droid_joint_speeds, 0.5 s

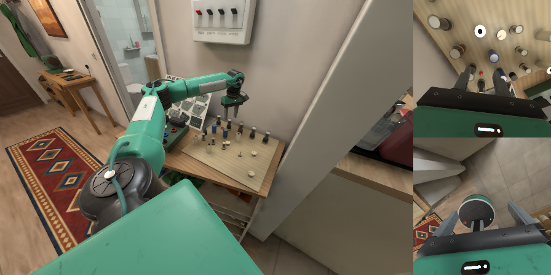R joints 84 38 -61 105 -88 115 -114, 551 -186 250, 0 0 -100, 0 -100 0, 110. L joints 94 63 -92 77 -88 92 86, 639 525 145, 0 -1 -100, -95 31 -1, 49. Torso joints 604. Base. Head 52 40. Camera 108 68 564, 47 60 -64, 79 -62 0

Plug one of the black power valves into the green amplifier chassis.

[0.00, 0.00, 0.00, 0.00, 0.00, 0.00, 0.00, 0.00, -0.05, -0.08, 0.03, -0.25, -0.02, -0.02, 1.08, 0.56, 0.000, 0.000, 0.000, 0.000, 0.00, 0.00]
